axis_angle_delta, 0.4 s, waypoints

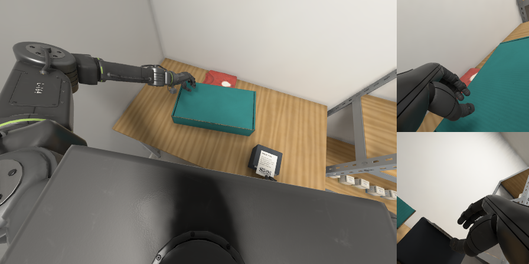R 202 -264 888, 90 -20 -40, 39 -8 92, 25, tips 13 22 104, 18 59 105, 4 60 105, -10 60 103, -23 61 92. L 581 132 961, 12 -34 -93, -78 55 -30, 13, tips 13 -26 105, 18 -52 106, 3 -52 105, -11 -53 102, -23 -55 91. Base. Camera 110 11 1491, 40 7 -91, 18 -98 0

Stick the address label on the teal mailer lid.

right position: 1.1 -0.3 -0.6; rotation: 0.11 -0.65 -0.75 0.7; gripper: 2.3; thumb: 0.0 0.1 0.1; index: 0.0 -0.1 0.0; middle: 0.0 -0.1 0.0; ring: 0.0 -0.2 0.0; little: 0.0 -0.2 0.0
left gripper: 1.3; thumb: 0.0 0.0 0.0; index: 0.0 -0.1 -0.1; middle: 0.0 -0.1 0.1; ring: 0.0 -0.1 0.0; little: 0.0 -0.1 0.0
base: 0.0 0.0 0.0
